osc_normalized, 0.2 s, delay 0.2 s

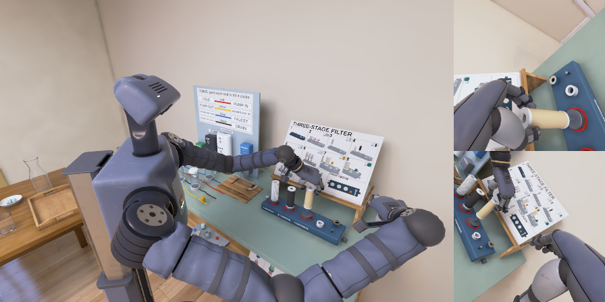R 698 -141 260, 29 31 -91, 22 90 37, 96, tips 15 -12 123, 21 106 124, 4 106 125, -13 107 122, -28 104 102. L 645 160 176, 22 31 -92, -85 52 -2, 25, tips 14 -27 124, 23 -67 125, 7 -67 126, -10 -43 56, -22 -42 51. Base. Camera 213 -602 742, 9 91 -41, 99 -12 -3

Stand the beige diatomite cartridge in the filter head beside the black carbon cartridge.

[0.000, 0.000, 0.000, 0.000, 0.000, 0.000, -1.00, 0.000, 0.000, 0.000, 0.000, 0.000, 0.000, 0.000, 0.000, 0.000, 0.000, 0.000, 0.000, 0.000, 0.000, 0.000, 0.000, 0.000, 0.000, 0.001, 0.001, -0.006, 0.79, 0.000, 0.000, 0.000, 0.000, 0.000, 0.000, 0.000, 0.000, 0.000, 0.000, 0.000, 0.000, 0.000, 0.000, 0.000, 0.000, 0.000, 0.000]
